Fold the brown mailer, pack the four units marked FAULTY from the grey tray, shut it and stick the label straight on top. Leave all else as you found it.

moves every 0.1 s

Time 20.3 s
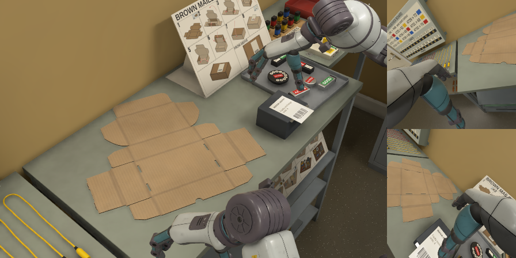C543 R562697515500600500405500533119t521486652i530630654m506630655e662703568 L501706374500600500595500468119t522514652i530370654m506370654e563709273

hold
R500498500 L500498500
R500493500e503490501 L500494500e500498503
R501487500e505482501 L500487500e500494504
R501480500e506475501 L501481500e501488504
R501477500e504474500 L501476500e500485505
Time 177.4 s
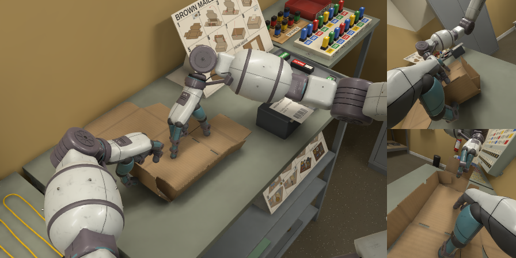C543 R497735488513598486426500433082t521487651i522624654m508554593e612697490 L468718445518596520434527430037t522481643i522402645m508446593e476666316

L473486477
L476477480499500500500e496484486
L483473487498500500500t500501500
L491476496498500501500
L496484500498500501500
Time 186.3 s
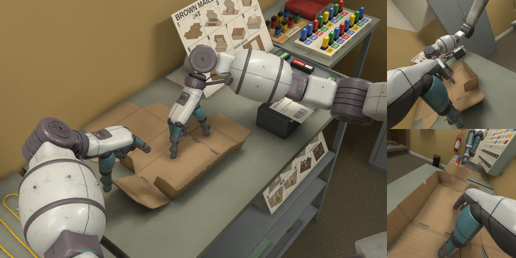C543 R497735488513598486426500433082t521487651i522624654m508554593e612697490 L459704436516597518433524429083t521512652i521372653m508446593e474658310

Ri499488502
hold
Li500498499
Ri499487503
hold
Ri498488502
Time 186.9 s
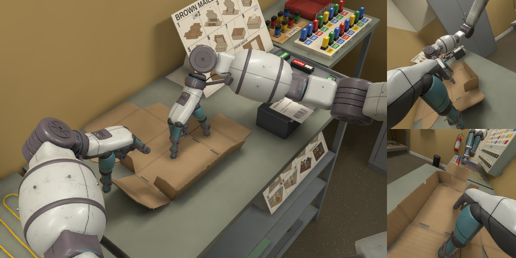C543 R497735488513598486426500433082t521487651i522624654m508554593e612697490 L459704436516597518433524429083t521514652i521375654m508446593e474658310

hold
hold
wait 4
R501513501t499511503i499486503 L504502509498498500500t501495501i500501500
R502500501501501498500t500514503i500490501 L510502516496495501500t501491501i500505500
R506479500502503503500t500517503i500489501e518499509 L516501522496493503500t500489501i500507500e498493506
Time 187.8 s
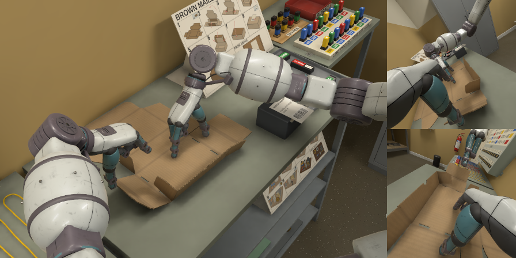C543 R497734488513598486426500433069t521496653i521617655m508554593e613697490 L461705440515598516436521426072t522506653i522383656m508446593e474658311

R513458498504506510500t501515501i501489500 L518499522496492503500t500490501i500506499e498491506
R521446495504510516500t500510500i500492500 L521497520496492504500t500490500i500505498e498491508
R527454491504513518500t500508499i500491498 L522498519496492503500t500489500i500505499e498493510
R532474491502517515500t500508496i500490492 L520501520496492503500t500490500i500507500
R535492491499521511500t501509490i500495495 L519501522496492503500t500490500i500509500
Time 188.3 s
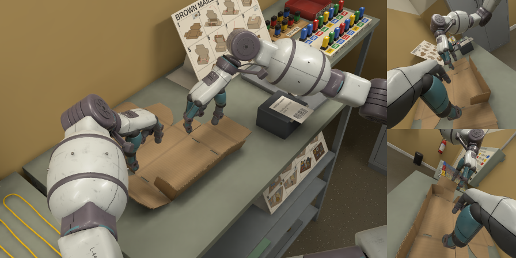C543 R508714486486599493415484450043t521514651i522600650m508554593e636702495 L471704450507599510447512416051t522490653i522393655m508446593e472654316

R538505491497523508500t501504495i501497493 L518501522495493503500t500490500i500511500
R540509489497523507500t500501497 L519500521495493503500t500490500i500511500
R541509489497524507500t500501497i500500501 L520501520496493503500t500491500i500511500
R539511488497523507500t499501497i500500499e560524471 L520505520496493503500t500492500i500505500e498493518
R530521488498518505500 L516511518497493503500t500498500i500504500e499495517
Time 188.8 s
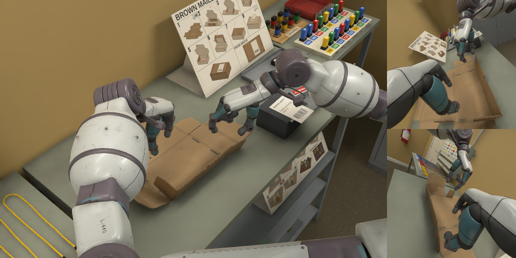C543 R526717481471596497405471487038t522518644i522598646m508554593e668713486 L480705461502600502457503410029t522476653i522407655m508446593e471651325

R518530488499512503500t500500499 L514518516497495502500t500498500e501500516
R506530491500506502500 L509524510498497501500t500499499i500505499m500500499e502507511
R500523494 L505527507t500499500i500501500m500499500e503510507
R499514497 L503529503500499500500t500499500m500500501
L503527503m500500501
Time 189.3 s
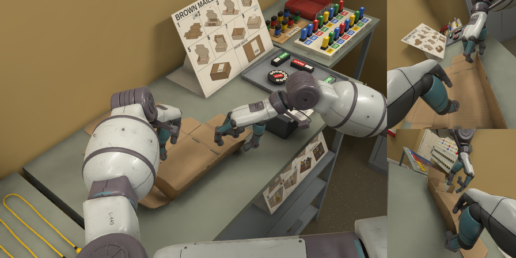C543 R529727478469595499405468495038t522518643i522598645m508554593e678720476 L483716465500600500461500408027t522475653i522409655m509446593e472653330

L503525502
L502521501
L501512501
hold
hold
hold
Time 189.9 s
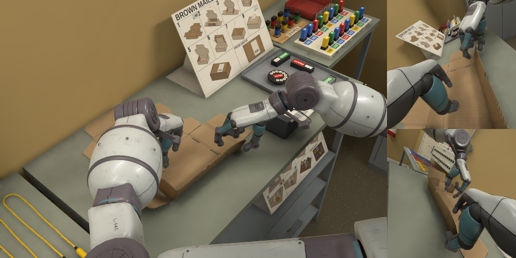C543 R529728478469595499405469495038t522518643i522598645m508554593e678720476 L484723466500600500461500408027t522475653i522409655m509446593e473658331

hold
hold
hold
L501499499
R501501500 L502498498
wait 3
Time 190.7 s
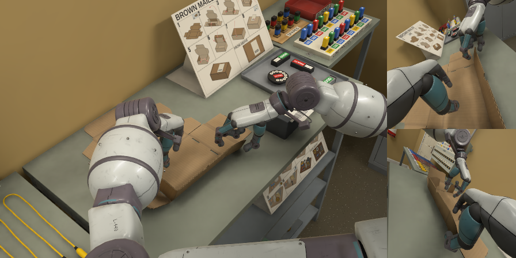C543 R529728478469595499405469495038t522518643i522598645m508554593e678720476 L485722465500600500461500408027t522475653i522409655m509446593e473657330

hold
Re503492511
Re507480524
R500500501e509470532
Re509467532 L500499500
R500500500499500500500e507467530
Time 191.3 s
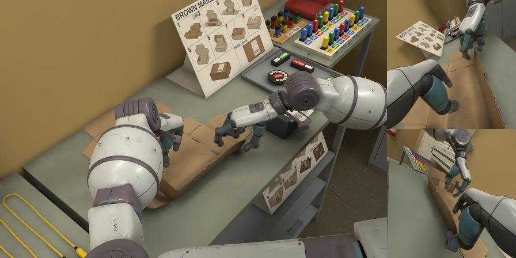C543 R529728478469595499405469495038t522518643i522598645m508554593e681710487 L485722465500600500461500408027t522475653i522409655m509446593e473657330

Re506468528
Re504468526
R500500501500500500500e503468525
Re502468523
Re501469521
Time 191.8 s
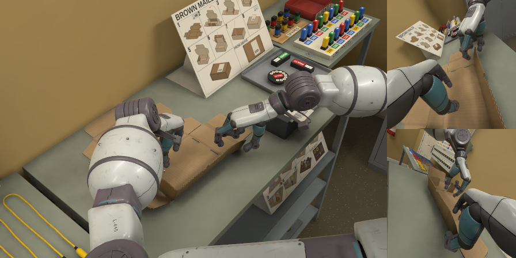C543 R529728478469595499405469495038t522518643i522598645m508554593e682695500 L485722465500600500461500408027t522475653i522409655m509446593e473658330

R500500500e500470519
Re499472518
Re498472517
Re497475515
hold
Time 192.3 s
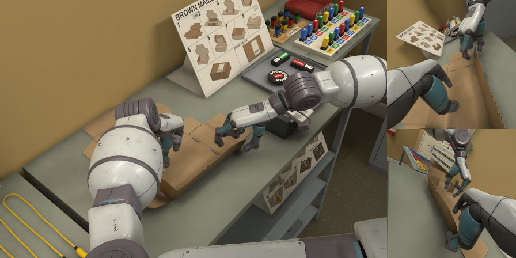C543 R529728478469595499405469495038t522518643i522598645m508554593e681681508 L485722465500600500461500408027t522475653i522409655m509446593e473657330

hold
hold
hold
L500511500
R500502500 L500522500e502507501
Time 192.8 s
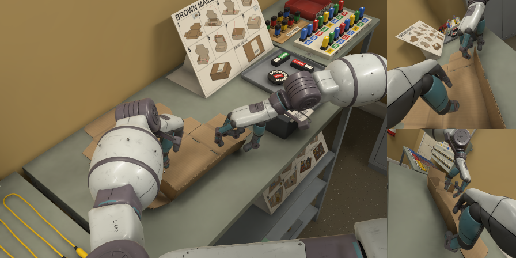C543 R529728478469595499405469495038t522518643i522598645m508554593e681680509 L485725465500600500461500408027t522475653i522409655m509446593e473658330

R499510501 L500532499e503511502
R497516503499500500500 L500531500
R493511509499498500500 L501528499
R488500514499494500500 L500519500
R486494516500489501500 L499519498
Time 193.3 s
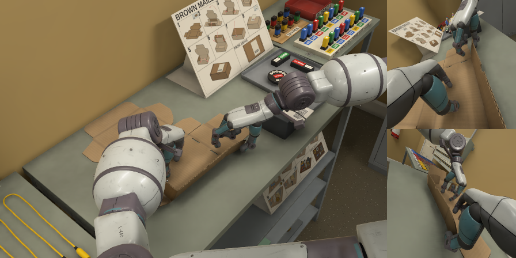C543 R526731481469595496405469490038t522518643i522598645m508554593e679679510 L485733465500600501461501408027t521476653i522411655m509446593e475662331

R485494513499485503500 Li500498500
R485494510499482504500
R484493508498482504500e482489508
R483493505498481503500e481509499
R481493502497480504500e477528491 Lt500496500i500502500m500500499
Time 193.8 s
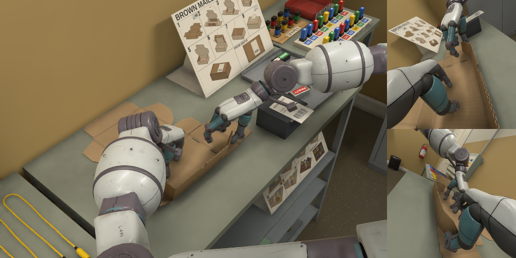C543 R519728484466593485415463463039t522517643i522598645m508554593e671673514 L485733465500600500461500408027t522476653i522410654m509446593e475662332

R479492499496478506500e471532488 Lt500493499i500505500m500501496
R478492494494477508500t500501500
R478490489492479511500 Lm500500496
R480490481490480512500 Lm500500496
R484492473490480512500 Lt500494500i500504500m500500496
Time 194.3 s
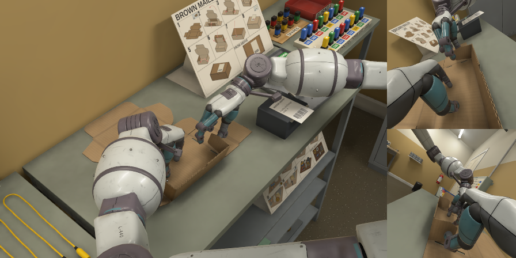C543 R510722477461583461440445442038t522517643i522598645m508554593e656688507 L485733465500600501461501408027t522476653i522411654m509446587e475662332

R489495467490481509500 Li500503500m500500496
R496500463492484506500e478518487 Lm500500496
R501503468494488504500e488511491 L499519498t500495500i500502500m500499498
R503505477497493502500e495507494 Lt500496500m500499500
R502505488499496500500 Li500501500m500500502
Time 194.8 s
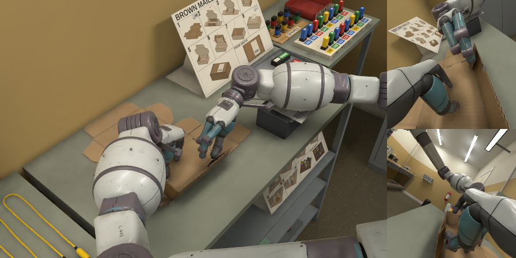C543 R510721461463575445459434437038t522518643i522598645m508554593e647697500 L485733465500600500461500408027t522476653i522411654m509445583e475662332

Lt500497500m500500503
Rt501500500 Lm500500503
Lm500500503
R496501509500503499500
R493499520501506498500 Lt500496500
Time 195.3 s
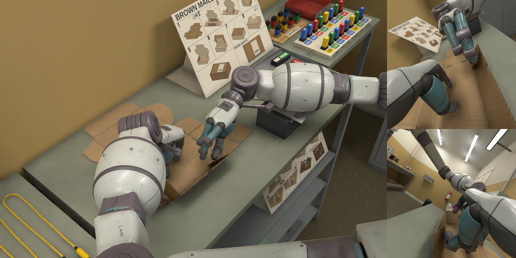C543 R510721462464576446457435437038t522518643i522598645m508554593e647697500 L485733465500600500461500408027t522476653i522411654m509446588e475662332

R495498533504511496500
R500500542507516493500 Li500502500m500500499
R514502535509521491500e542472520
R527501518509524491500e557467520
R530501492506524494500e560469515
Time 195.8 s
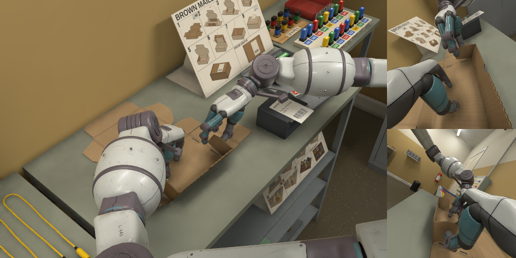C543 R516721477460586469431449448038t523518643i522598645m508554593e661687508 L485733465500600500461500408027t522476653i522411654m509446587e475662332

R524503471503522497500e548473510
R506503466500516500500e522483506
R488499476e496493504
R479497491499502501500
R478497501 Li500498501
